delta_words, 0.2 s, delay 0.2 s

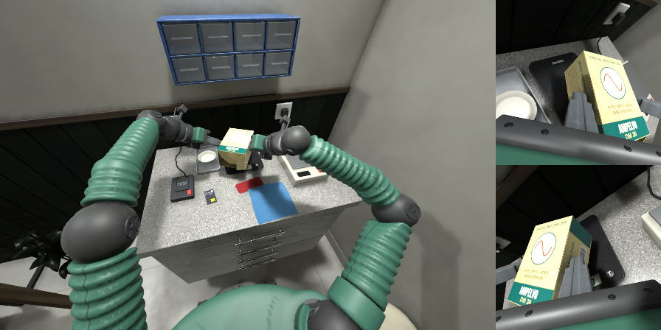R 20 416 506, -38 64 67, 91 39 14, 0. L -111 417 536, 64 63 44, 75 -39 -53, 0. Base. Head -14 45. Camera 1317, 0 71 70, 100 0 0

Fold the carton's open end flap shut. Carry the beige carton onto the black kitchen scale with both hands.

R down 14 away 82 tipaway 1 ccw 14 tipleft 1 open 1 L right 5 down 12 away 50 ccw 13 open 1 B500500500
